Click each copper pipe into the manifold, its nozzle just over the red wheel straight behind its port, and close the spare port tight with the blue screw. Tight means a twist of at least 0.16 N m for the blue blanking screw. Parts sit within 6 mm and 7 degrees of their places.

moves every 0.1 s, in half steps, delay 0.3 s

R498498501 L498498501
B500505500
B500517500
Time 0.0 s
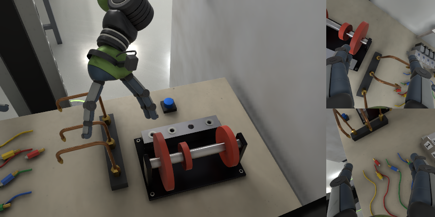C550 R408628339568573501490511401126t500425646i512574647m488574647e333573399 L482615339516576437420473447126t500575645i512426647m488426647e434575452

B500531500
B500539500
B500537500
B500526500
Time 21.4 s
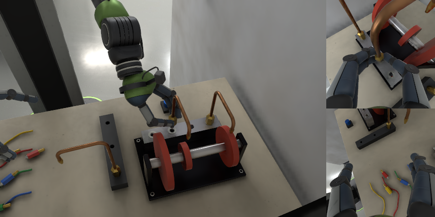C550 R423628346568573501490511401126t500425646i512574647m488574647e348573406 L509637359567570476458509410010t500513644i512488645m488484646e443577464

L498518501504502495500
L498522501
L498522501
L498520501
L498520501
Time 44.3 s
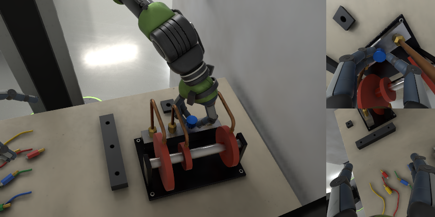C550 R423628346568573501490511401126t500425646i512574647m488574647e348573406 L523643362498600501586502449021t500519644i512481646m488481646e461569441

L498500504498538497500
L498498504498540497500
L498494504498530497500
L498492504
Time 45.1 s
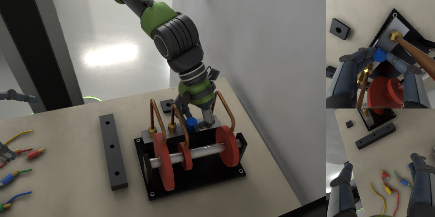C550 R423628346568573501490511401126t500425646i512574647m488574647e348573406 L522645362500600500571500430021t500519645i512481646m488481646e460570443

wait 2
L500498503500498500500t500495499i500504499m500504499
L498500504500496500500t500500499i500500501m500501500
L490500513502494496500t500502500i500498500m500498500
L479498518501494492500t500503500i500497500m500497500
L468496517502496499500t500503500i500496500m500495500
L462496509499498508500t500505500i500491500m500491500
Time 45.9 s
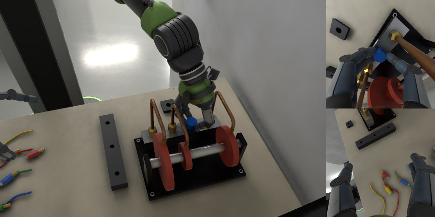C550 R423628346568573501490511401126t500425646i512574647m488574647e348573406 L522645362500600500571500430022t500520645i512481647m488481646e460570443

L458496507497498520500t500503499i500491500
L456498511495498524500
L461498524495500521500
L469500535t500492499m500498501
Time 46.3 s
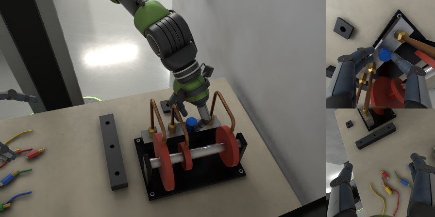C550 R424628346568573501490511401126t500425646i512574647m488574647e348573406 L519644364501600500573499432039t500532646i512477647m488476646e457571446

L485500546501500502500t500489499
L499502553504498492500t500487498m500499500
L518504551507496482500t500486498
L537504543508494477500t500491499
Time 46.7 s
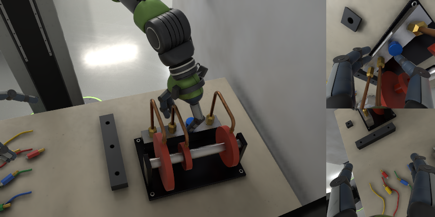C550 R423628346568573501490511401126t500425646i512574647m488574647e348573406 L514644364491600497573504432052t500540646i512470647m488471646e456572449

L543504518507496475500t500498500
L539506496507498475500t500501501
L531504477t500505501
L516502468t500506501
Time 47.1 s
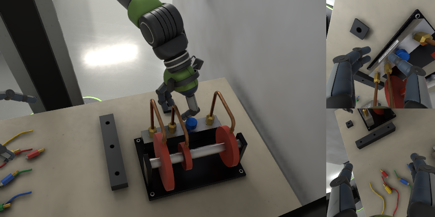C550 R423628346568573501490511401126t500425646i512574647m488574647e348573406 L514644372498600499573501431038t500526644i512470647m488470646e453574454

L503496463498500501500t500507501
L488494464496500508500t500507501
L477494465495500516500t500505501
L467494472494500522500
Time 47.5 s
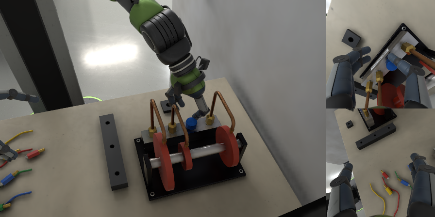C550 R424628346568573501490511401126t500425646i512574647m488574647e348573405 L521645371508600503573496432039t500526645i512470647m488470646e454573451

L460496487493502525500t500497500
L460494503493502525500t500495500
L464496522494502519500t500493499
L472498536497500512500t500491499
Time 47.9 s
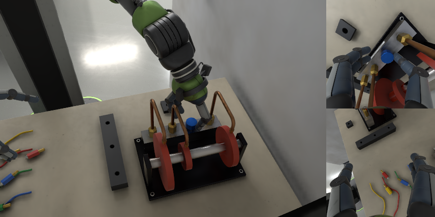C550 R424628346568573501490511401126t500425646i512574647m488574647e348573406 L519645365502600501574499433050t500537646i512470647m488470646e457571447

L485500546501500502500t500489498
L499502553504498492500t500487498
L519504548507498482500t500488498
L535504541507496475500t500493499
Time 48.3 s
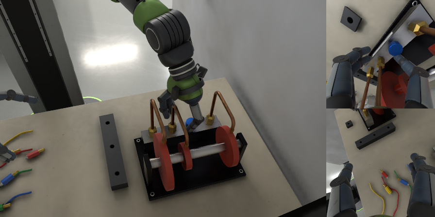C550 R423628346568573501490511401126t500425646i512574647m488574647e348573406 L513644364491600497573504431052t500539646i512470647m488470646e456572449

L540504517507498475500t500499500
L538506497507498475500t500502501
L529502479t500505501
L516500468t500506501
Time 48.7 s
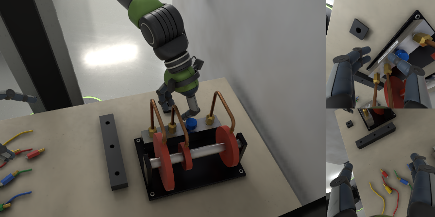C550 R423628346568573501490511401126t500425646i512574647m488574647e348573406 L514644372498600499573501432037t500524644i512470647m488470646e453574454

L503496463498500501500t500508501
L490494463497500510500t500508501
L477494465495502516500t500506501
L467496472494502522500
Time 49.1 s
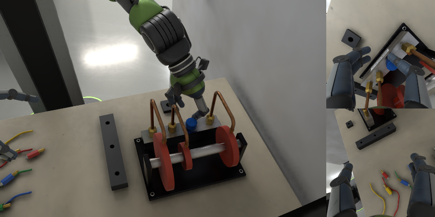C550 R424628346568573501490511401126t500425646i512574647m488574647e348573405 L520646371508600503573496432038t500525644i512470647m488470646e454573451

L460496487493502525500t500497500
L460496503493502525500t500495499
L464496522494500519500t500493499
L472498536497500512500t500492499
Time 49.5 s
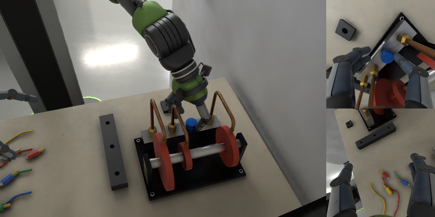C550 R424628346568573501490511401126t500425646i512574647m488574647e348573406 L520645365503600501574498433050t500537646i512470647m488470646e457571447

L485500546501500502500t500489499
L499502553504500492500t500487498
L517502550507498482500t500487498
L537504543508496477500t500491498
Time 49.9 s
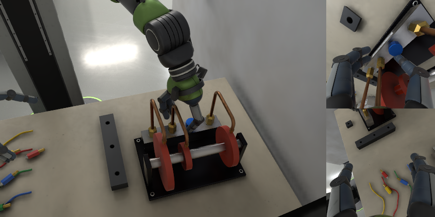C550 R423628346568573501490511401126t500425646i512574647m488574647e348573406 L513644364491600497573504432053t500540646i512470647m488470646e456572448

L542504519507496475500t500499500
L539506499507498475500t500501501
L529504479t500505501
L518500467t500506501
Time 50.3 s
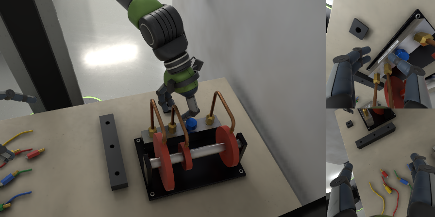C550 R423628346568573501490511401126t500425646i512574647m488574647e348573406 L514645371498600499573501431037t500525644i512470647m488470646e453574454

L503496463498500501500t500507501
L488494464497500510500t500507501
L477494465495500516500t500505501
L468494474494502522500
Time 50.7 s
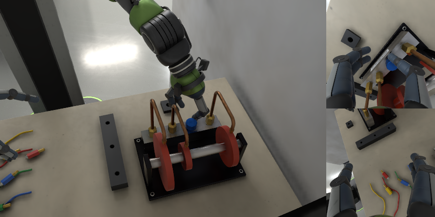C550 R424628346568573501490511401126t500425646i512574647m488574647e348573405 L521646371508600503573496432038t500526644i512470647m488470646e454573451

L460494487493502525500t500497500
L458496504493502525500t500495499
L462496523494500519500t500494499
L470498537497500512500t500492499
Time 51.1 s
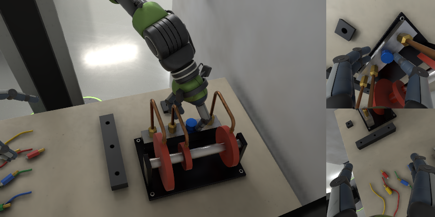C550 R424628346568573501490511401126t500425646i512574647m488574647e348573406 L519645365502600501574499433050t500537646i512470647m488470646e457571446

L485500546500500503500t500489499
L498502551504500495500t500486498
L508502544504498492500t500486498
L513502535t500491498
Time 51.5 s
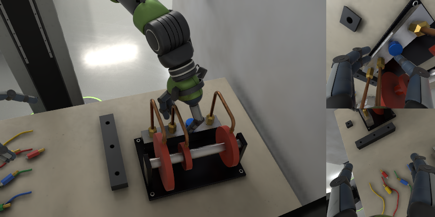C550 R423628346568573501490511401126t500425646i512574647m488574647e348573406 L513645364491600497573504432053t500540646i512470647m488470646e456572448

Lt500498500
Lt500503501
Lt500506501
Lt500506501
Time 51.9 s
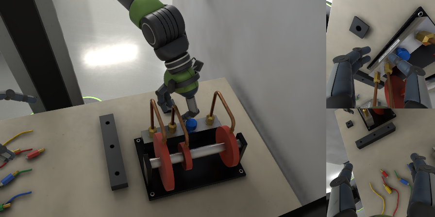C550 R423628346568573501490511401126t500425646i512574647m488574647e348573406 L513645371494600498573503432038t500525644i512470647m488470646e453574453

Lt500507501
Lt500508501
Lt500508501
L506500501501502494500t500509501
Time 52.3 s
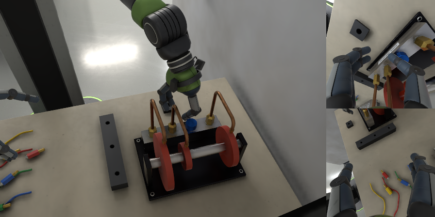C550 R424628346568573501490511401126t500425646i512574647m488574647e348573405 L514645372494600498574503432038t500525644i512470647m488470646e453574454

L516502505504502485500t500509502
L528502504506502478500t500510502
L538502497507500475500t500511502
L538502484505500479500t500512502
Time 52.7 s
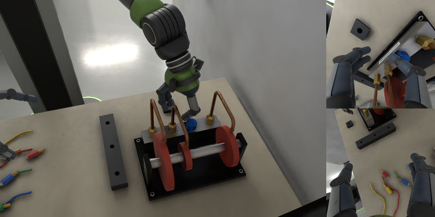C550 R423628346568573501490511401126t500425646i512574647m488574647e348573405 L513645372494600498574503432040t500527644i512470647m488470646e453574453

L529502469t500513502
L515500459500500497500
L499498458499502506500t500509500
L485496466497502512500t500503500
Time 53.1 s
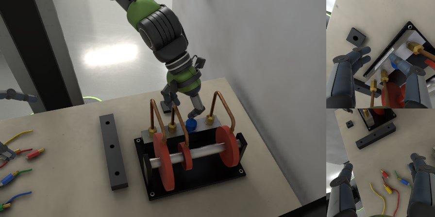C550 R423628346568573501490511401126t500425646i512574647m488574647e348573405 L518646373506600502574497432041t500528645i512470647m488470646e453574453

L475494476496502518500t500497499
L470492487494500522500t500492499
L466492498493500525500t500491499
L467496512494500522500t500491499
